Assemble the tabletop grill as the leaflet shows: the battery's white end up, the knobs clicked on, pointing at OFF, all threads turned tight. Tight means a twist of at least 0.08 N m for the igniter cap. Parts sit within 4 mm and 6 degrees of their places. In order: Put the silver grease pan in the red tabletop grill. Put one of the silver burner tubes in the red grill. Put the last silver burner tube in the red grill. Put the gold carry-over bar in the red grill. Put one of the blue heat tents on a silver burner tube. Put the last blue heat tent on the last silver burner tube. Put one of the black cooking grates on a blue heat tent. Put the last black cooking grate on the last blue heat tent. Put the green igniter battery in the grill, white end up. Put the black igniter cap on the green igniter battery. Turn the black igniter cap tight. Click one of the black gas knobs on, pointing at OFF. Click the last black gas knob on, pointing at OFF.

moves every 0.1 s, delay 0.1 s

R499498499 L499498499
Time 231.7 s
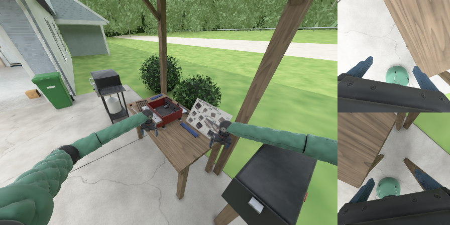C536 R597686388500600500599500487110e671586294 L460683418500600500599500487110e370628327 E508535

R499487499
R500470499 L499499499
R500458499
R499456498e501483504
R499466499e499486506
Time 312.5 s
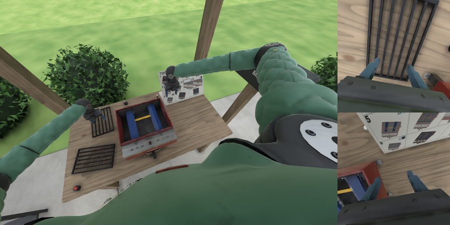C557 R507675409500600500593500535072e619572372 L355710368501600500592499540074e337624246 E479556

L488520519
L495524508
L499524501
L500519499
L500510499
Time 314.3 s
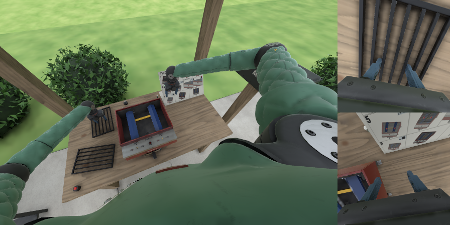C557 R507675408500600500593500535072e620572371 L351721373500600500591500541064e341626251 E479556

L503443499e489483502
L507435498e489483501
L514436496e491485502
L522442494501501500500e493487503
L529450492e495490504
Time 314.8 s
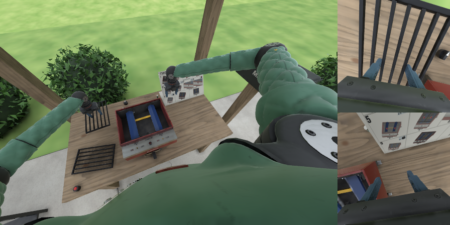C557 R507675408500600500594500535072e620572371 L356693371499600500591500541064e334618246 E479556

L534455491501501500500e497493505
L539459490e500496506
L546468487501501500500e503501507
L550479485501501500500e506506508
L552488484501502500500e509510510
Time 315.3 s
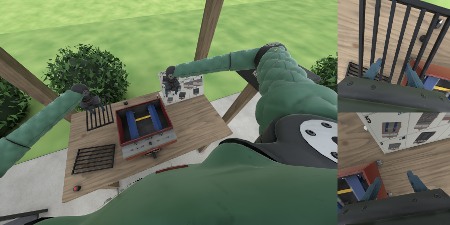C557 R507675408500600500593500535072e620572371 L376675365499600502592500540064e332616245 E479556

L553491485e511511511
L555493484501501500500e513513513
L553494484501501500500e514514514
L553494484501502500500e515515515
L552494484501502500500e517515516
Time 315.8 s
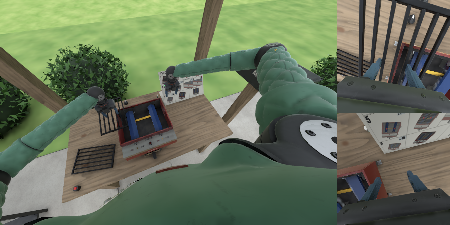C557 R507675408500600500593500535072e619572371 L404673357498600504592500538064e338623249 E479556

L552495484e518515517
L551496484501501500500e520516518
L543499486501502500500e518515515
L533502488e515512512
L516499494e509506508
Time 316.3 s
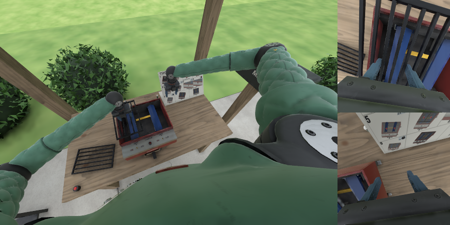C557 R507675408500600500593500535072e619572371 L430674350498600505593500536064e346631255 E479556

L504497497e504501505
Le501499504
hold
hold
L500494499
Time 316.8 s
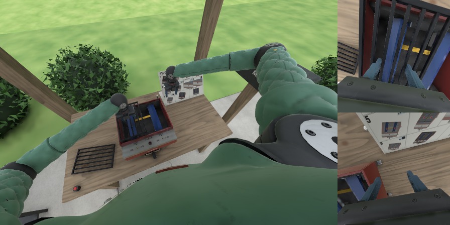C557 R507675408500600500593500535072e619572371 L432675349498600505593500536064e347631255 E479556

hold
L499494498
hold
L499495498
hold
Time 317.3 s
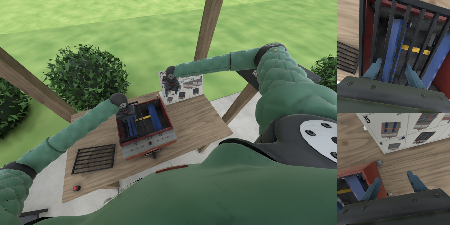C557 R507675408500600500593500535072e619572371 L432675349498600505593500536064e346631255 E479556

hold
L500502499
L499509499
L499512498500499500500
L499510498
L500505496
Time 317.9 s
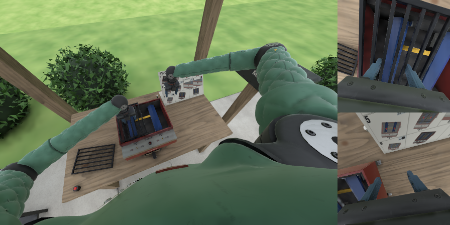C557 R507675408500600500593500535072e619572371 L432681349498600505593500537064e347633254 E479556

L500500495
L499499496499500500500
L498500497498500499500
L498501498497499499500
L497501498497499499500
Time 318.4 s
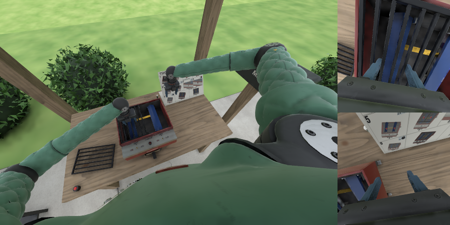C557 R507675408500600500593500535072e619572371 L432684348499600503593500537064e348634253 E479556

hold
L499496498500500500500
hold
hold
L499500498500500500510
hold
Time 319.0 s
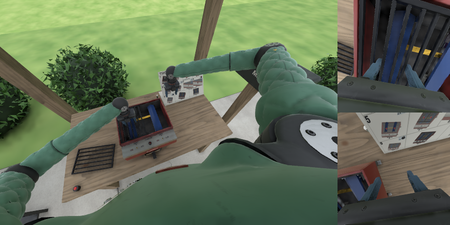C557 R507675408500600500593500535072e619572372 L431685348500600500593500537064e348634253 E479556

hold
hold
R509498503 L499493498500499500500
R526498511 L497481496500498500500
R540498516501500499500 L489474488500492500500e490491496
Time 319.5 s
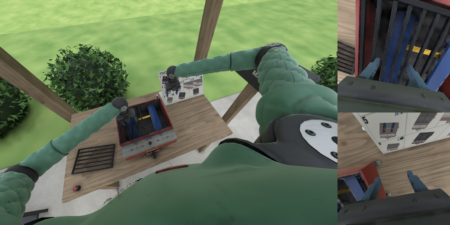C557 R512675411500600500593500536072e623572370 L431682348500600500592500538074e347634253 E479556

R544498516 L477476476500483500500e483490479
R532497511 L468484467500477500500e481493464
R514497504 L464493463500474500500e481494457
L461499462500472500500
L461502464500473499500
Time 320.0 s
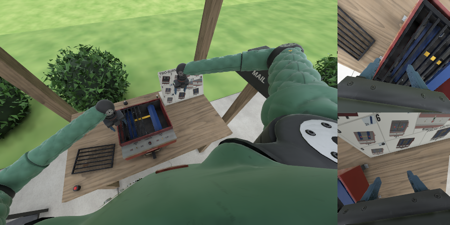C557 R525675417500600501593500536072e630570366 L414675332499600501568500573074e336629232 E479556

L463506465500474499500
L465511465500474500500
L468518467500475501500
L469525468500477500500e493489462
L472531471500479500500e494490466
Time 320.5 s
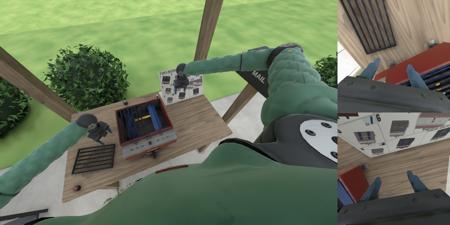C556 R525675417500600501593499535072e630570366 L396683314500600500528500596074e330622206 E479556

L472535473500480500500
L475536475500482500500
L475536475500482500500
L477532477500484500500
L481527480500486500500
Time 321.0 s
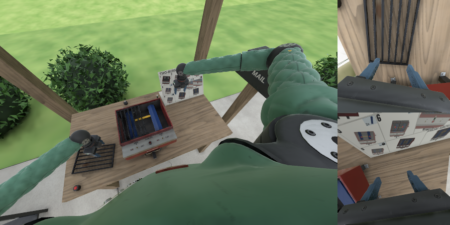C556 R525675417501600501593499536072e630570366 L382703301500600500493500600074e329618190 E479556

L488517487500491501500
L495507494500496501500
hold
hold
hold
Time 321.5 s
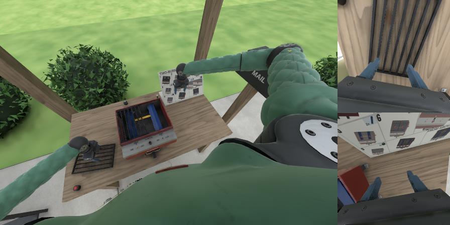C556 R525675417501600501593499536072e630570366 L379708298500600500485500599074e329618187 E479556

hold
hold
L501499499
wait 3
L490502498
L479506496
L469510494501500499500
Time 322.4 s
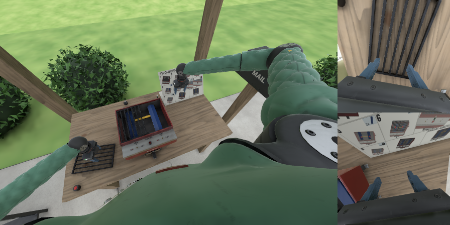C556 R525675417501600501593499536072e630570366 L375709297500600500485500599074e328616186 E479556

L466514493
L476520495
L489525497e504510506
L498524499
L500520500
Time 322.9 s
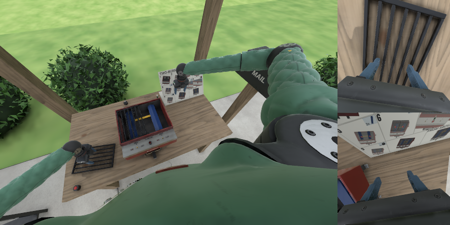C556 R525675417501600501593499536072e631570367 L365721296501600501485499599074e329615185 E479556

L501511499
hold
hold
L501499499500500500460
L501499499500500500460
L501499499500499500460
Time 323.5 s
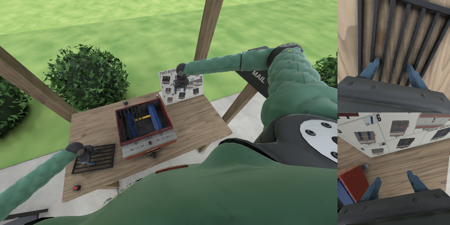C556 R525675417501600501593499536072e630570367 L365724296501600500485500599069e329617185 E479556

L500499500500499500460
L500499500500500500490
L500499500500500500490
L500499500500500500490
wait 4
L500485500
L500470500
L500452500
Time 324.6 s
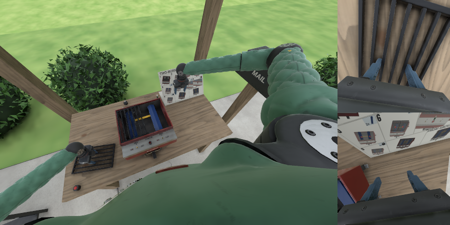C556 R525675417501600501593499536072e631570366 L365721295501600500485500599064e328615184 E479556

L501440499501500501500
L502435500
L504438502500501500500e489476503
L511444506500504500500e493487509
L519447513500507501500e496498516
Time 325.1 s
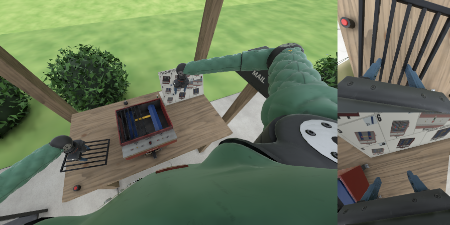C556 R525675417501600501593499535072e631570367 L366693296501600500485500599064e322601182 E479556

L529455519500510501500e501514525
L537464524501513500500e505524533
L543475527501514500500e509533539
L546481528501515500500e514538545
L547488529501516500500e517539549
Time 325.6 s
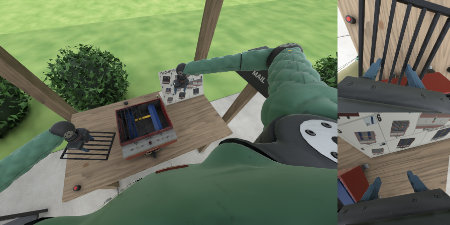C556 R525675417501600501593499535072e631570366 L383675307499600501508500600064e325613198 E479556

L547492529501516500500e519536551
L547494529500516500500e521533553
L547494529501515500500e522530553
L546495529501515500500e523526553
L547494529501516500500e524523554
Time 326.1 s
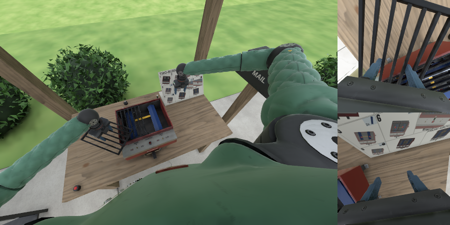C557 R525675417501600501593499536072e631570366 L408674323499600502538499593064e335629223 E479556

L547493529501516500500e526519554
L547494528501515500500e527516553
L546494527501515500500e527512552
L545494527501516500500e529510552
L544494528501516500500e530507550
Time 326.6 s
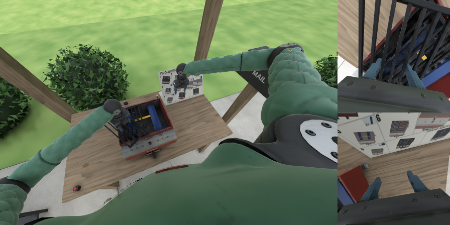C557 R525675416501600501593499536072e630570365 L433673339498600503565499576064e349637250 E479556

L544494528501515500500e531504550
L545494528501515500500e532502550
L546494528501515500500e534500549
L546494528501516501500e535498548
L543495527501515501500e534497544
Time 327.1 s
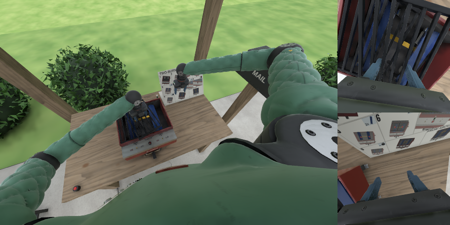C557 R525675416501600501593499536072e630570365 L458673355499600504585499553064e365639275 E479556

L536498522501512500500e530497535
L528500517501510499500e524497527
L514499508e514498515
L503496501
hold
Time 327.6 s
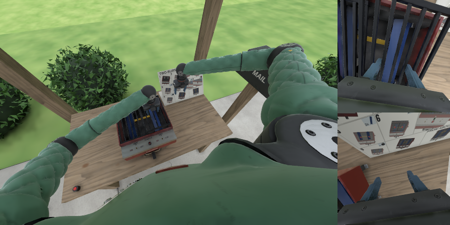C557 R524675416500600501593499536072e629570364 L472675365499600505593499536064e374638284 E479556

L498495497500500500500
L499496498
L500502499500501501500
L500509499
L499512498499500501500
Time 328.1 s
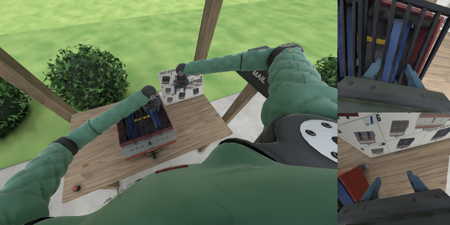C557 R525675416500600501593499536072e630570365 L472677365498600505593500536064e375639284 E479556

L498510497
L499505496
L500500495
L501499496499500499500
L501500498497501499500
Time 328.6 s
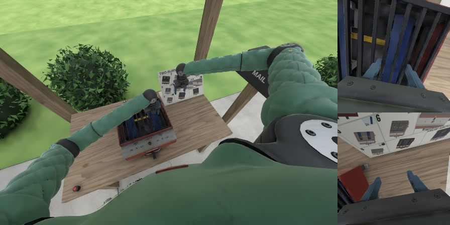C557 R525675416501600501593499536072e630570365 L472683364498600504593501536064e375641282 E479556

L501501499497500499500
L500500499498500499500
L500498499499500499500
hold
hold
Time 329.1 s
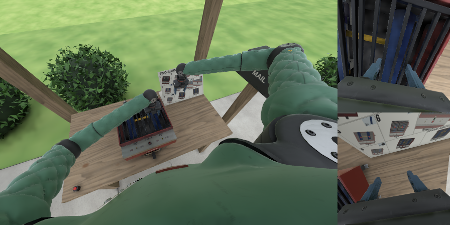C557 R525675416500600501593499536072e630570365 L473685364500600499594500535064e376641282 E479556

hold
L499499499500500501510
hold
hold
hold
R498497500500501500466 L499497498
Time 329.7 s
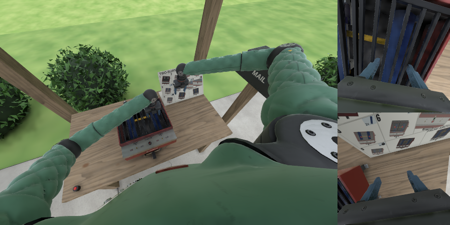C557 R524675416500600501593499535072e629570365 L472685364499600499594501535074e376641283 E479556

R489492504501508499500 L496486496
R478486509503517499500 L491474493
R467480513506525498500e468500519 L476473484e479489494
R461477516507530498500e462498522 L462481474e467489481
R458474518507532498500 L454490469e463491471
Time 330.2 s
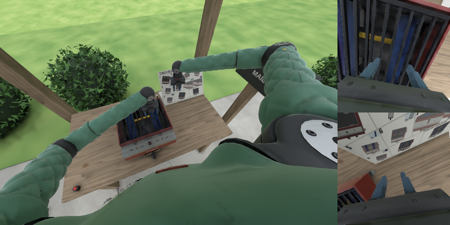C557 R513669421503600506600496507038e618569371 L465676359499600500593501535074e366637278 E479556

R459474517507532498500 L453496467e463491465
R460474517507533497500 L453498467
R461475518507533497500 L454498468
R460476518507532498500 L454499468
R460479517507532498500e445501516 L454500469
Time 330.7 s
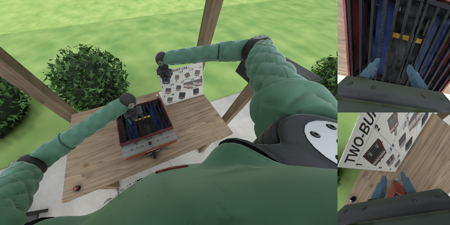C557 R495658431513598513588494453038e602568380 L443674345499600500594501535074e351633261 E479556

R459489517507533498500e439503515 L452499468
R461504515507531497500 L452499467
R471524510505523497500 L452499468e470475456
R482540505503514498500 L453499468e472472456
R492549503502509499500 L454499468e474471455
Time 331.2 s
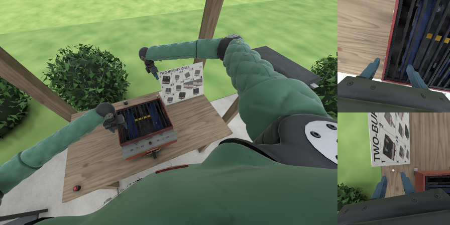C557 R475660440526596512547499412038e573574386 L416675326500600500594500535074e330619230 E479556

R496549502501505500500 L457498469
R498551501501504500500 L463497474
R499551501501503500500e470531494 L472498480
R498551501501502500500e469529493 L485499489
R498550501501502500500e469530492 L494499496
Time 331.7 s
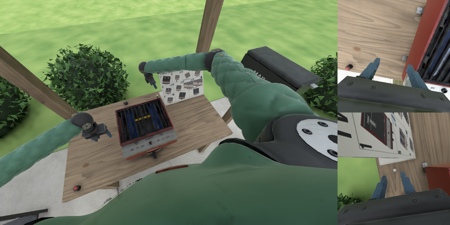C556 R471687442528595511538500408038e561589384 L396675313500600500593501536074e322606211 E479556

R499542500500502500500
R500532500500501500500
R501515500
R501505498501500500500
hold
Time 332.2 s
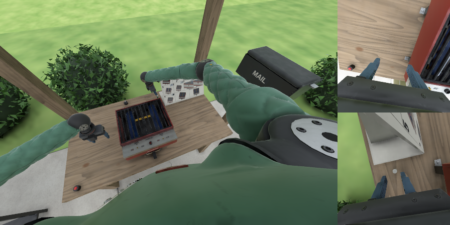C557 R470705442529595510536499407038e556597380 L395675313500600499593501535074e322606211 E479556

hold
hold
hold
L502499500
R502498500 L502499500
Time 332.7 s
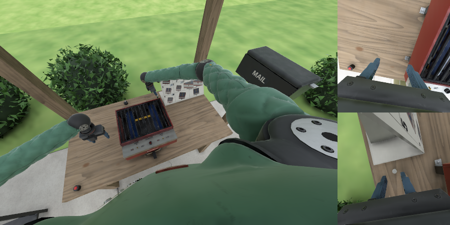C557 R470705442529595511536500407038e555597381 L395675313500600499594501535074e322606211 E479556

hold
hold
hold
R506509499
R511519499500500501500
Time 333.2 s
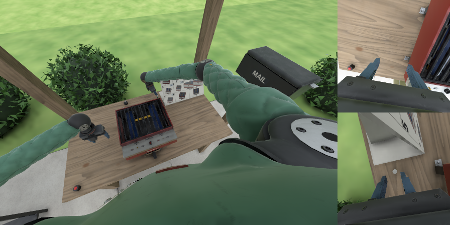C557 R471705442529595511536500407038e556597381 L395675313499600499594501535074e322606211 E479556

R511521499
R507517500e487512495
R503509500
hold
hold
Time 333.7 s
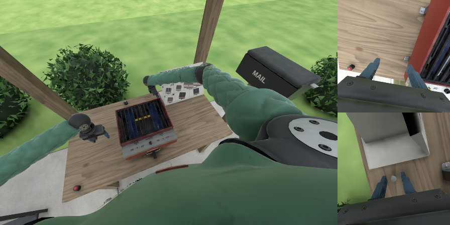C557 R474714442529595511536500407038e555601379 L395675313499600499593501535074e322606211 E479556

R501498499500500500462
hold
hold
hold
hold
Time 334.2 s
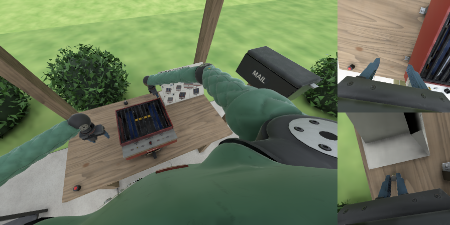C557 R474714443529595511536500407014e555601379 L395675313499600499594501535074e322606211 E479556

hold
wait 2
R502485499
R502470499
R502457499e505481507
R501451496e507477507
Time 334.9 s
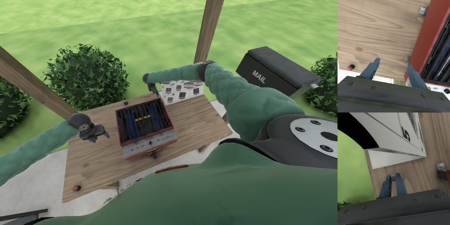C557 R474704442528595511536500407013e560595381 L395675313500600499594501535074e322606211 E479556

R501447489500498500500e510476508
R501452479500496500500e513479506
R501459470500495500500e514483504
R501463463499494500500e513485503
R500467458499493500500e512487502
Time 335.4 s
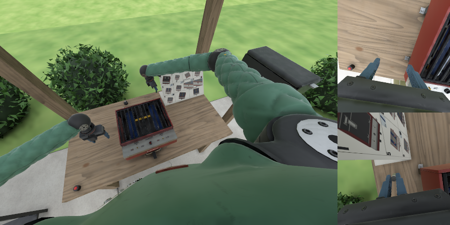C557 R474680430527595514543501410013e572582384 L395675313499600499594501535074e322606211 E479556

R500467457500493500500e510487502
R501472455500493499500
R500476453499492499500
R500484451499492500500e504497500
R500490448499491500500e501499500
